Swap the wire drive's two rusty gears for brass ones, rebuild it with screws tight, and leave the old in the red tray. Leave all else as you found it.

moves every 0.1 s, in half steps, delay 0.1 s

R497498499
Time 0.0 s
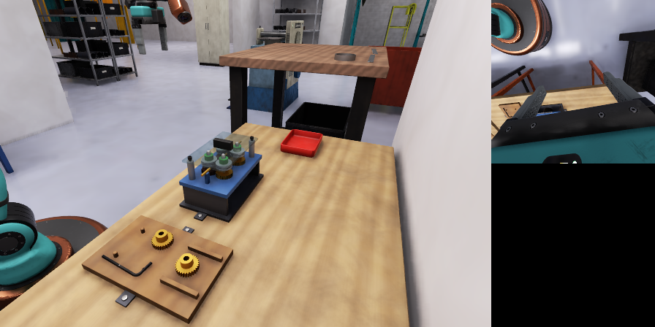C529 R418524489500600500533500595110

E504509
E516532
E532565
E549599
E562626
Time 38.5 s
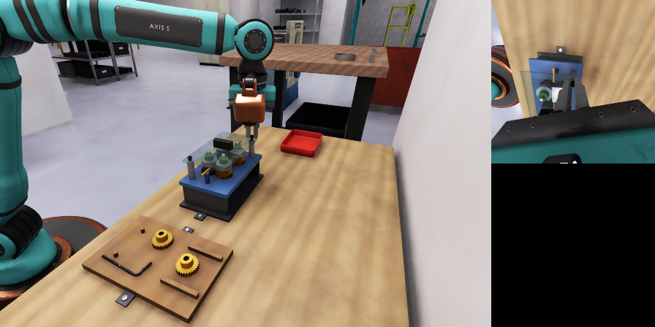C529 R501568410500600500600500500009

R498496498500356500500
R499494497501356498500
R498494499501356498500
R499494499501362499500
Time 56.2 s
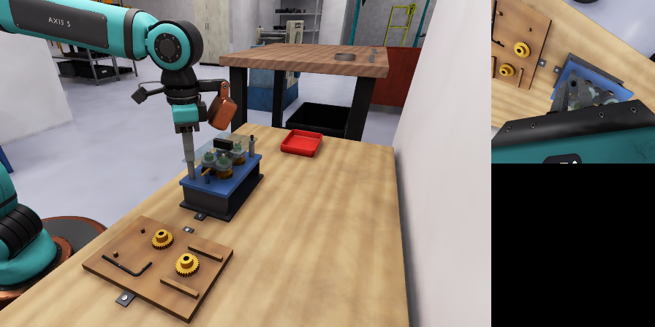C529 R465568381500600500482500598018

R498498500498656500500
R498498500498656500500
R498498501497656499500
R497498500499658498500
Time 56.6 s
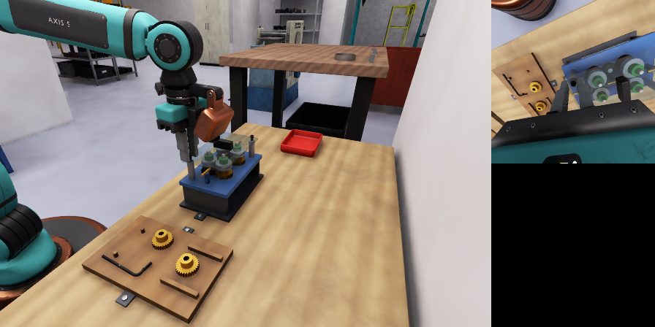C529 R465568381500600500569500572018

R498498499500658500500
R498496499500658500500
R498498499500656500500
R498498500500656500500
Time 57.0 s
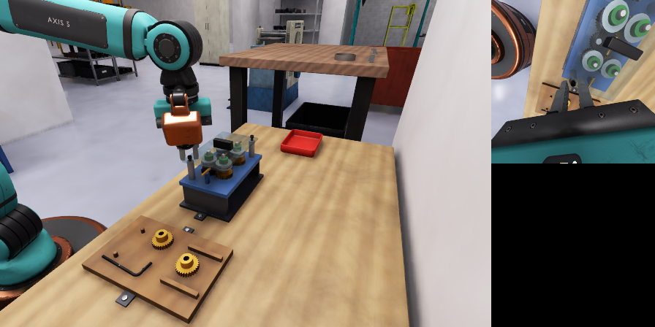C529 R465568381500600500600500507018

R498498500500656500500
R497496499500658500500
R497496499500658500500
R497498500500650500500
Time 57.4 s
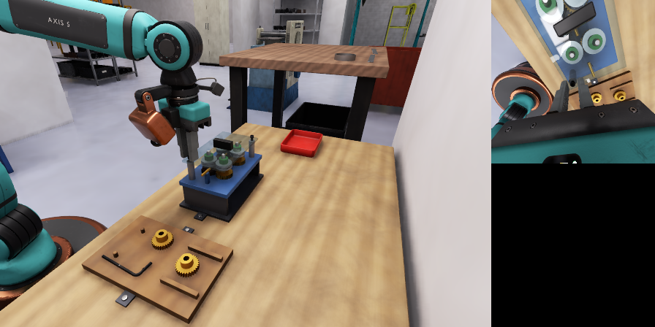C529 R465568381500600500573500431018

R497498501500610500500
R498498499500564500500
R498498500500528500500
R498498500500510500482
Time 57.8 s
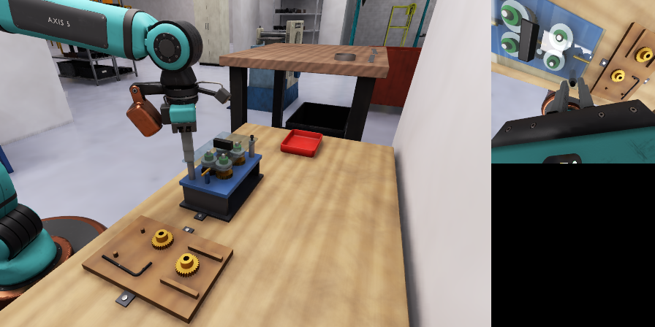C529 R465568381500600500515500401018

hold
hold
hold
R498498498500492500500
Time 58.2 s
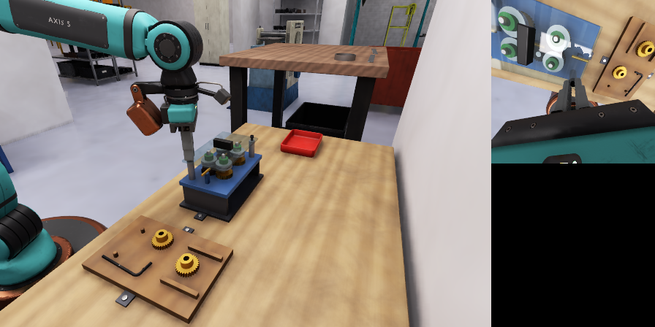C529 R465568381500600500511500401009

R498498498500452500500
R498498498500408500500
R498498498500370500500
R499498498500352500500
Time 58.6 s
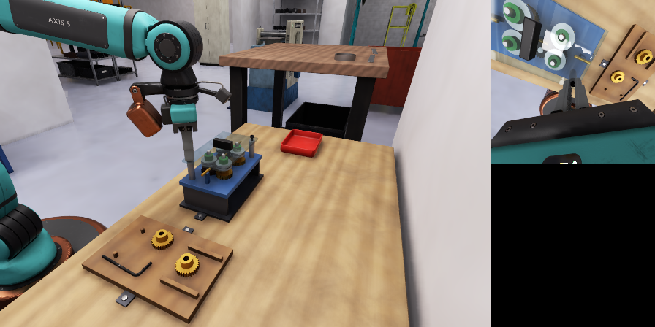C529 R465568381500600500537500407009

R498496499500344500500
R498496499500342500500
R499498498499342498500
R499498498499342498500
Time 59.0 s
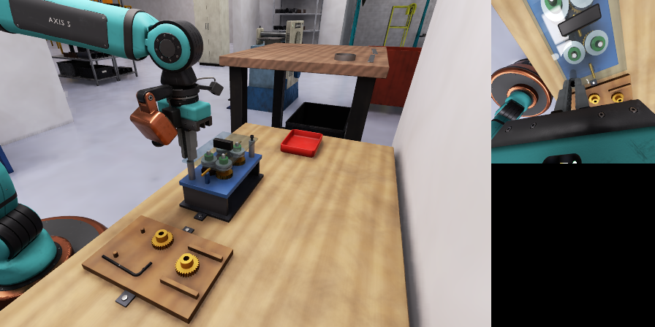C529 R465568381500600500588500453009

R498498499499342498500
R498498498500342498500
R498498498500342498500
R498498499501342498500
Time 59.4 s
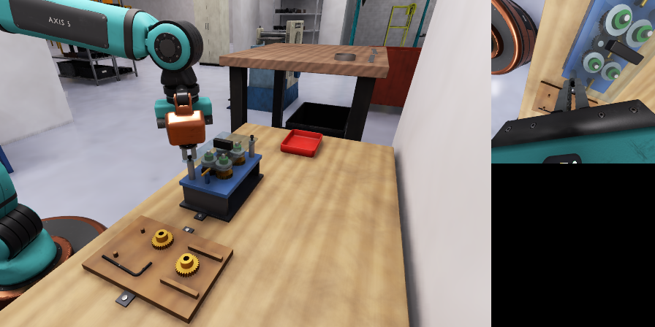C529 R465568381500600500594500534009

R498498499500342500500
R499498499500342500500
R499498498500344500500
R497498499500344500500
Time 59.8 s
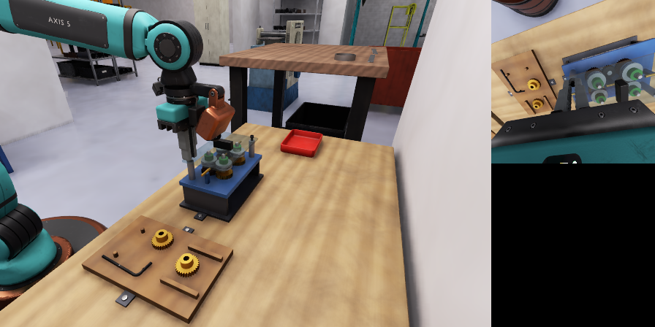C529 R465568381500600500538500593009

R498498498500344500500
R498498498500344500500
R499498498500342500500
R498498499500342500500
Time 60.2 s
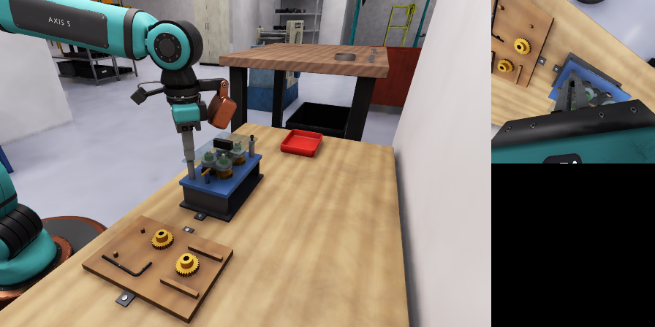C529 R465568381500600500457500590009

R497498498500342500500
R497498497500344500500
R498498496500344500500
R498498499500344500500
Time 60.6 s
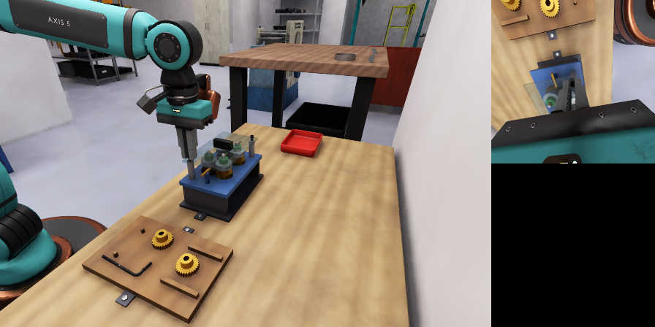C529 R465568381500600500404500529009

R498498498500342500500
R498498498500342500500
R499498497500342500500
R499498497500352500500
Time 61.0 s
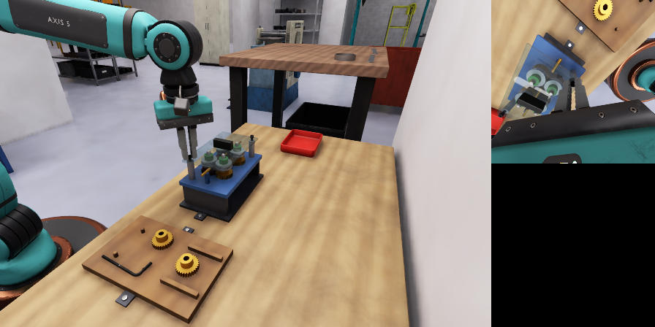C529 R465568381500600500415500448009

R499498499499390499500
R499498498497434500500
hold
hold
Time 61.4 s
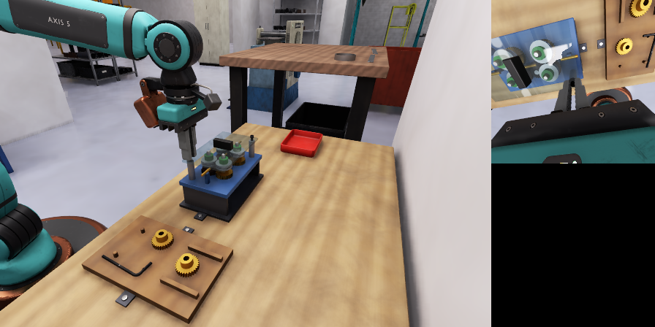C529 R465568381500600500464500407009

R499498498500498500500
hold
hold
R497498499500500500500
hold
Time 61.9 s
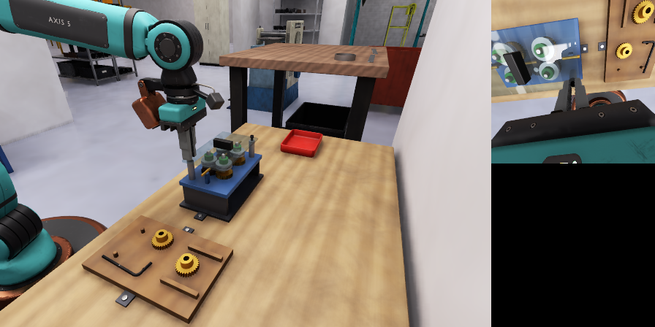C529 R465568381500600500468500405009

hold
hold
R497498499500500500500
hold
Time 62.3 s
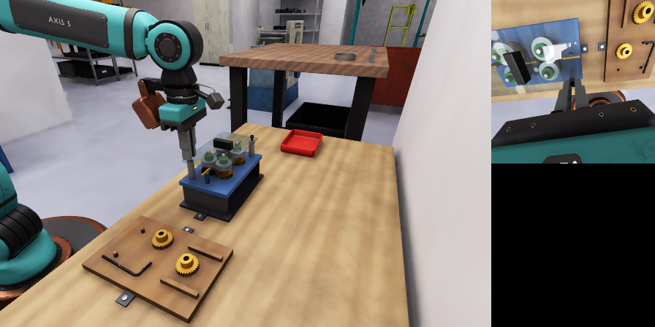C529 R465568381499600500469500405009

hold
hold
R497498499500500500510
hold
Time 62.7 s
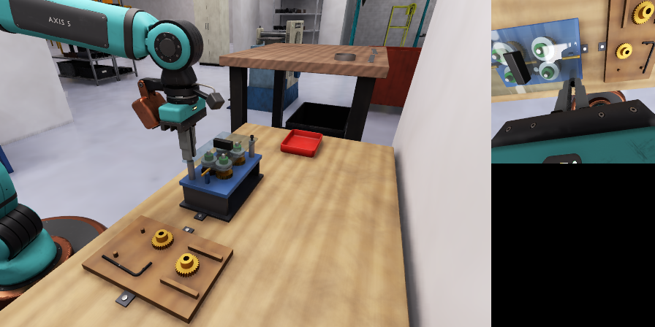C529 R465568381500600500469500405009

hold
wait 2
R498496501499526498500
R498496501499564498500
R499496498500602500500
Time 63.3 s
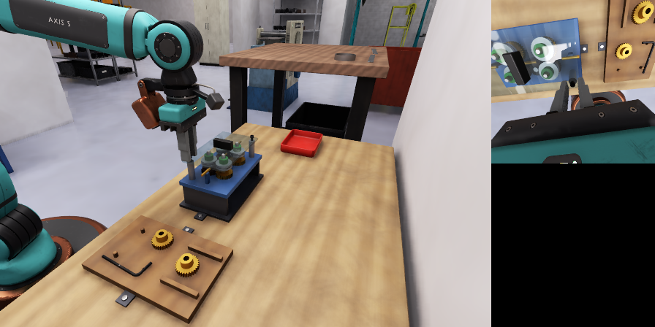C529 R465568381500600500464500407019

R499498498500630500500
R499498498500644500500
R497498500500652500500
R497498500500654500500
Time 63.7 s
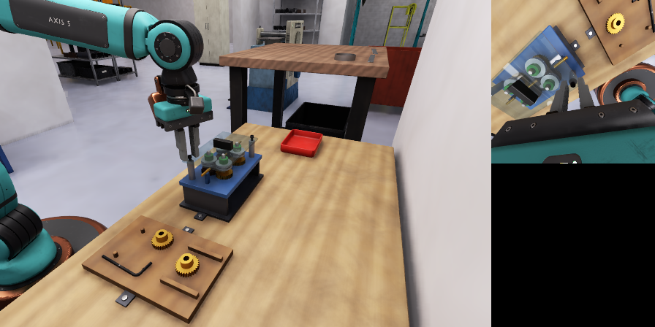C529 R465568381500600500420500440019

R498498499500656500500
R498498500500656500500
R498498500500658498500
R498496500500658498500
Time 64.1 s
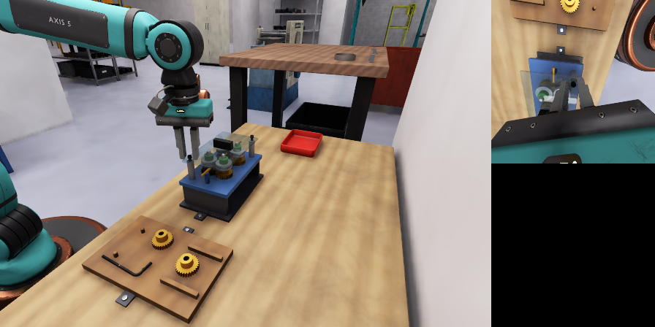C529 R465568381499600500404499528019

R497496499499658498500
R497496499500656500500
R497498500500656500500
R497498501500656500500
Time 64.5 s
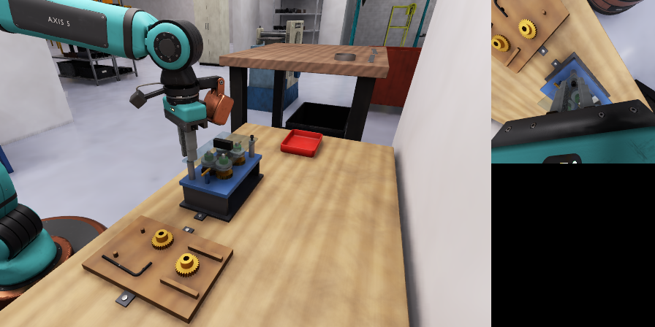C529 R465568381500600500448500585019

R498498499500658500500
R498498500500658500500
R498498500500658500500
R498498501500656500500
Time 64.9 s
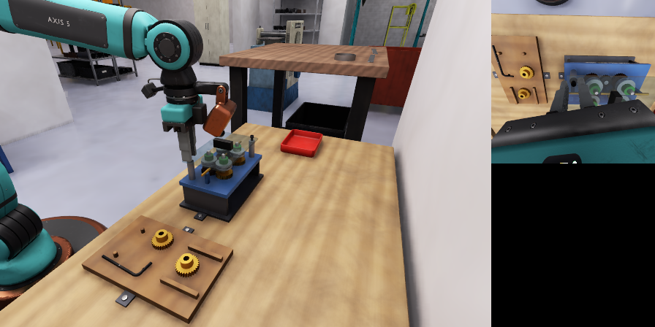C529 R465568381500600500528500596019

R498498501500656500500
R497498500500656500500
R498498499499658502500
R498496499497658501500
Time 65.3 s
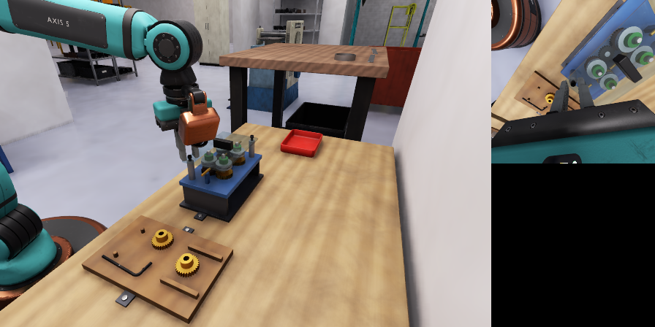C529 R465568381500600501594500534019

R498496500498658500500
R498496500500656500500
R498498500500656500500
R497498499500656500500
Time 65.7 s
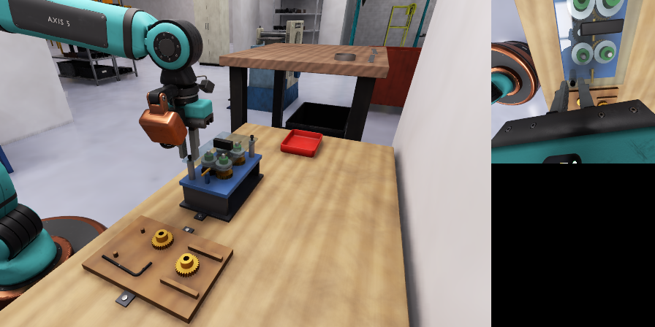C529 R465568381500600500593500463019

R498498501500658500500
R497498500500644500500
R498498499500602500500
R498498499
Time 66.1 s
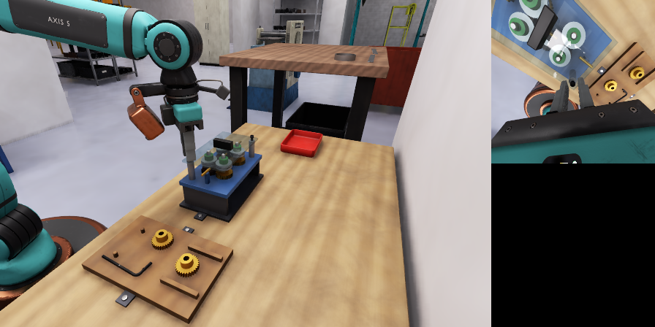C529 R465568381500600500535500407019

hold
R498498500500508500481
hold
hold
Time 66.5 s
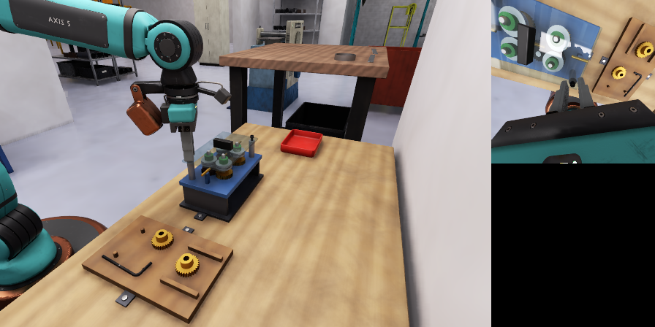C529 R465568381500600499512500401019

hold
R498498498500486500500
R498498498500444500500
R498498498500398500500
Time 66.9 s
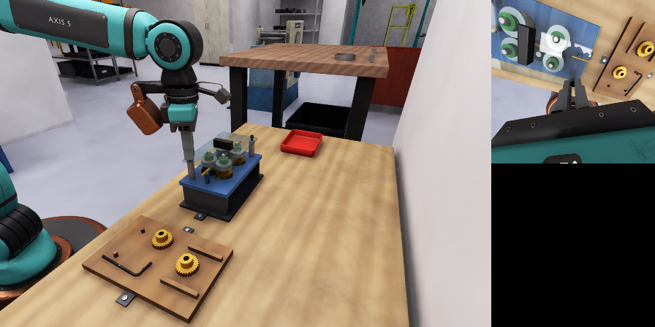C529 R465568381500600500512500401009

R498498498500364500500
R499498497500350500500
R498498499500344500500
R498498499500342500500
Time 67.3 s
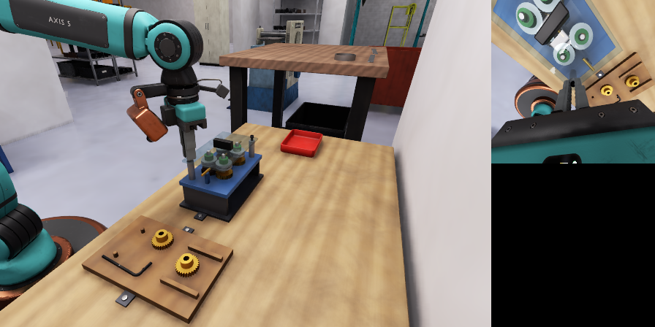C529 R465568381500600500565500424009

R499498498500342500500
R499498498499342498500
R498498499500342498500
R498498498500342498500
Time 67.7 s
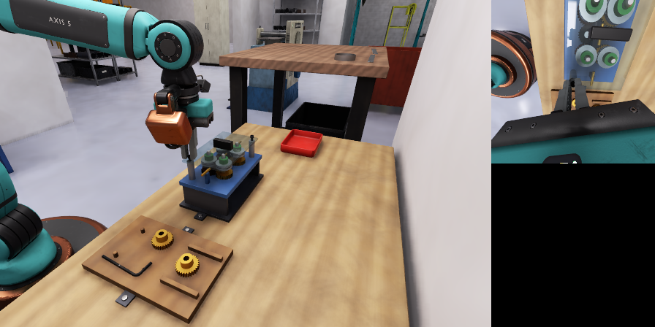C529 R465568381499600500600501496009

R498498498500340498500
R499496497500340500500
R498498499500340500500
R499498499500342500500
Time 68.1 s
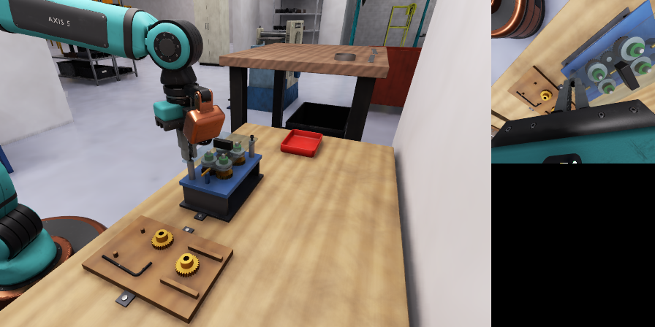C529 R465568381500600500562500579009

R499498498502342499500
R499498498502342499500
R498496498500342500500
R498496498500342500500
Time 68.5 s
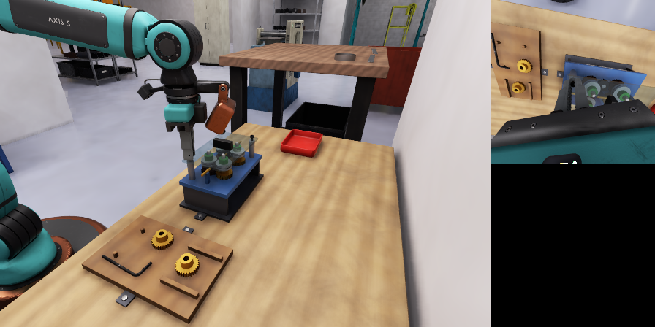C529 R465568381500600500494500600009

R499498498500342500500
R498498499500340500500
R498498499500340500500
R499498498500340500500
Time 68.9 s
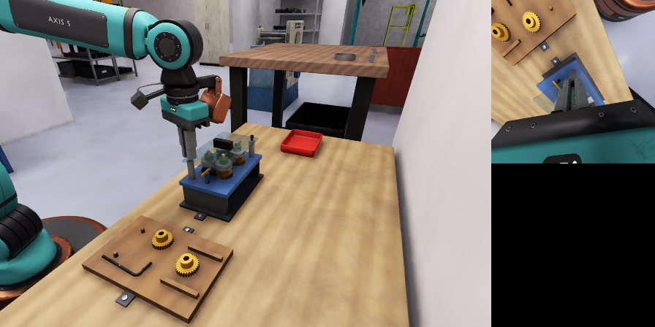C529 R465568381500600500422500563009

R499496498500342500500
R498496499500342500500
R498498498500342500500
R498498498500342500500
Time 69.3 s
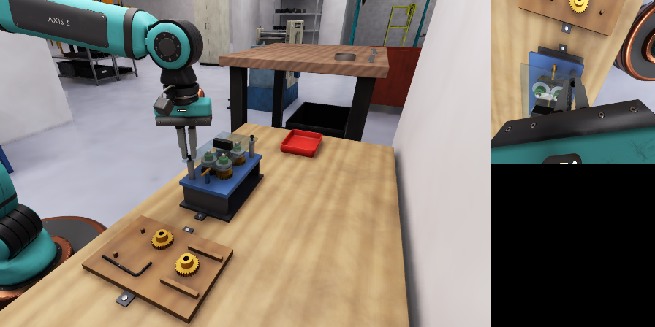C529 R465568381500600500401500484009

R499498497500342500500
R498498499500356500500
R499498499500396500500
hold
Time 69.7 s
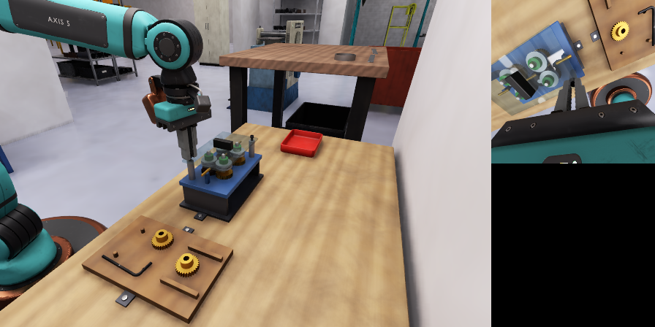C529 R465568381500600500445500417009

hold
hold
hold
hold
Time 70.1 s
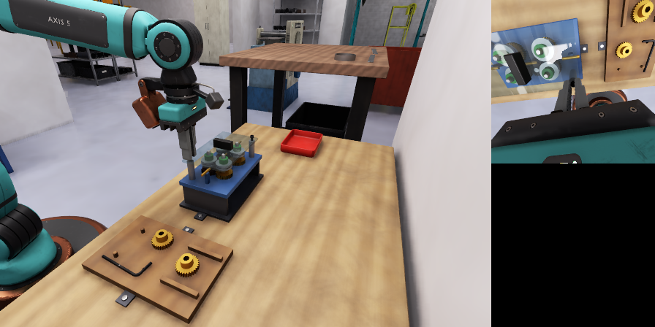C529 R465568381500600500467500405009

R497498499500500500510
hold
hold
R497496499
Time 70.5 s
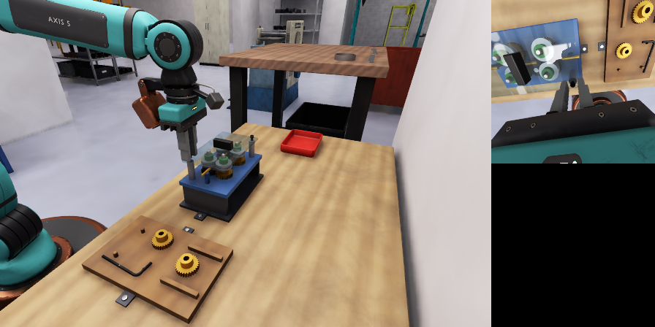C529 R465568381500600500468500405019

R497496499500514500500
R497496499500556500500
R498498501500600500500
R498498501500634500500
R498498501500648500500
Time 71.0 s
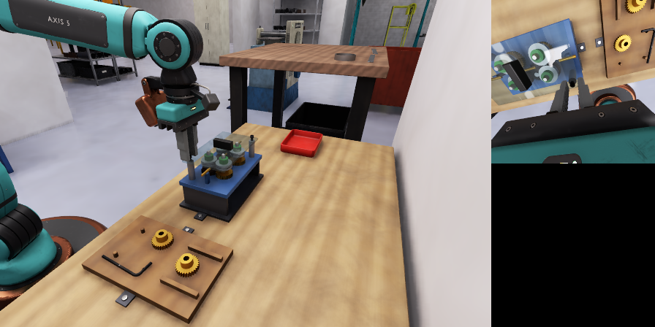C529 R465568381500600500448500414019

R499498499500654500500
R498498499500656500500
R498498499500656500500
R498498500500656500500
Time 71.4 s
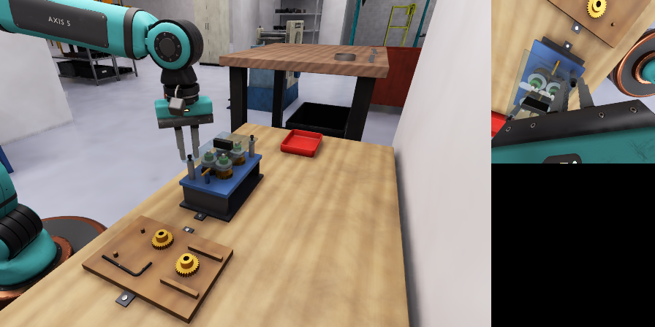C529 R465568381499600500401500487019

R498496500500658500500
R498496500500658500500
R498496501500658500500
R497498499499656498500
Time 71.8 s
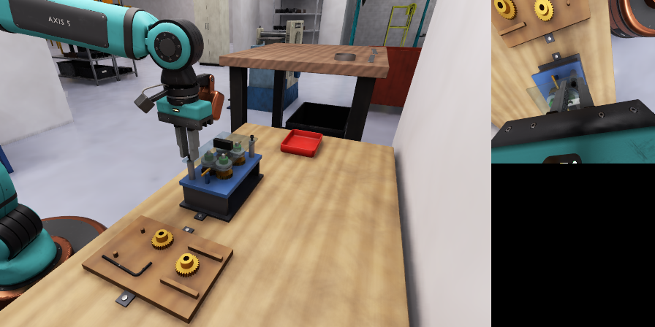C529 R465568381499600501418499557019

R497498500499656499500
R497498501498656499500
R498498499500658500500
R498498500500658500500
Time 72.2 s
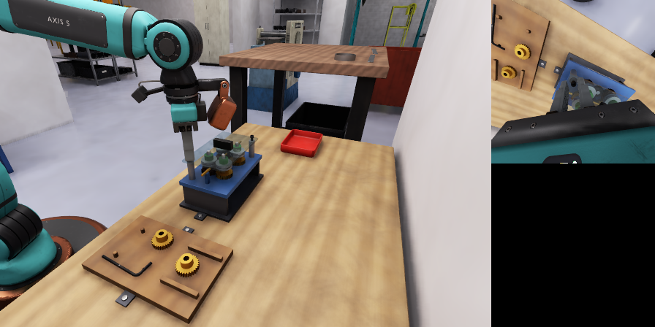C529 R465568381500600500497500600019

R498498498500658500500
R498498501500656500500
R497498499500656500500
R497498500500656500500
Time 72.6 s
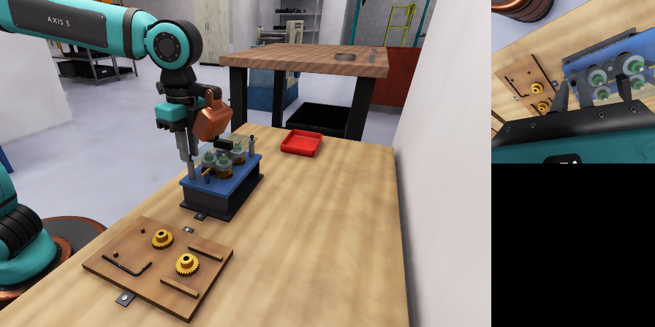C529 R465568381500600500565500576019

R497496500500658500500
R497496501500658500500
R498496500500658500500
R498498500500656500500
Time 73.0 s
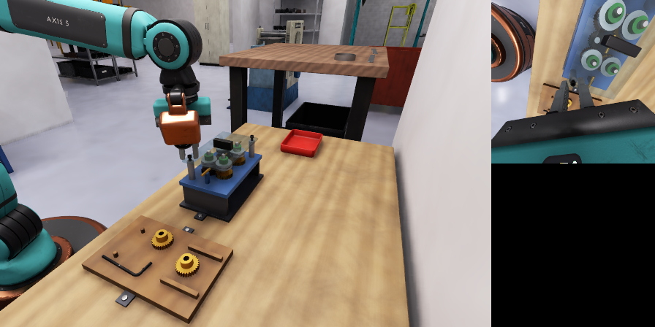C529 R465568381500600500600500503019

R498498500500656500500
R498498501500656500500
R497498499500656500500
R499498499500644500500
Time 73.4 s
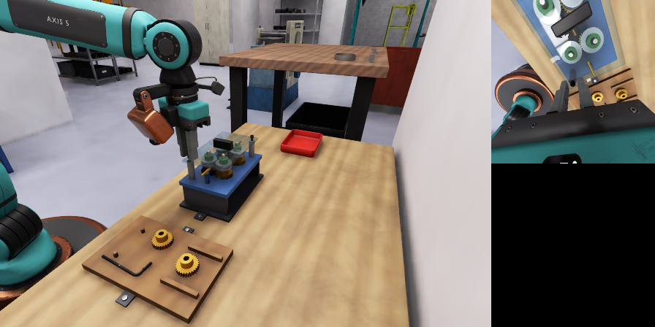C529 R465568381501600500570499428019

R498498499502602501500
hold
hold
R498498500500508500481
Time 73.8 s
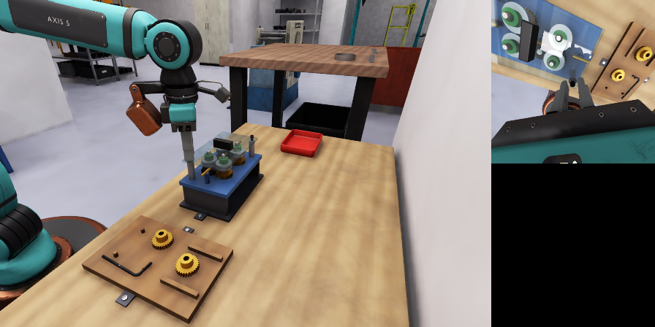C529 R465568381500600500515500401019

hold
hold
hold
R498498498500486500500
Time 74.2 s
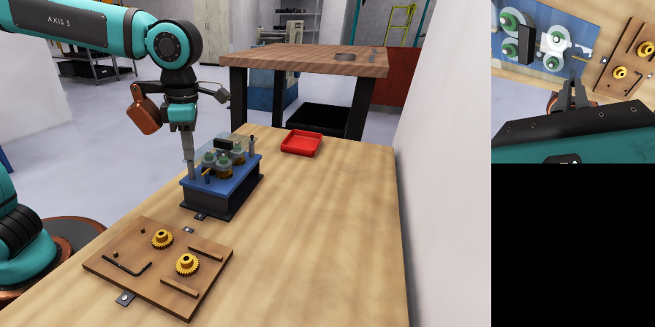C529 R465568381500600500511500401009

R498496498500448500500
R498496498500406500500
R498496498498376500500
R499496497498362499500
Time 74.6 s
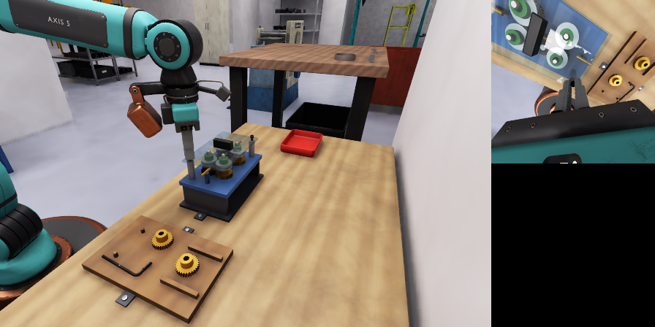C529 R465568381500600500546500411009

R498496499498356499500
R498496499498354499500
R499496498499352498500
R499496498499354498500
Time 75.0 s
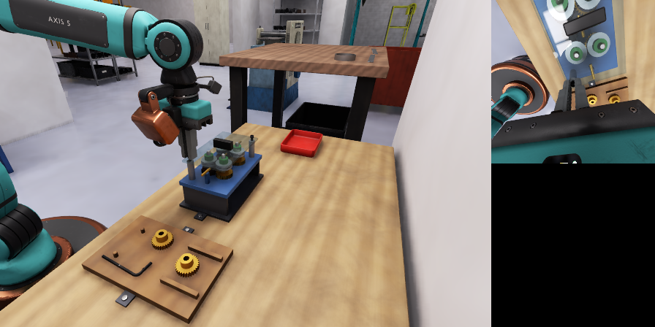C529 R465568381500600500591500458009

R499496498499354498500
R498494498500356498500
R498494498500354498500
R499494498500354500500
